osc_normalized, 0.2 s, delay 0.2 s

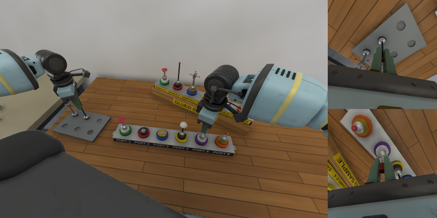R 501 14 112, 0 -1 -100, -99 16 0, 10. L 406 565 102, 1 -1 -100, -68 -73 0, 6. Base. Head 24 45. Camera 160 33 520, 65 29 -71, 41 -91 0

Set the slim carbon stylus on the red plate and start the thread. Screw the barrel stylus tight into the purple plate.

[-0.002, -0.002, 0.000, -0.008, -0.013, -0.637, 1.00, -0.002, -0.003, 0.199, 0.000, -0.001, 0.140, 1.00, 0.000, 0.000, 0.000, 0.000, 0.000]
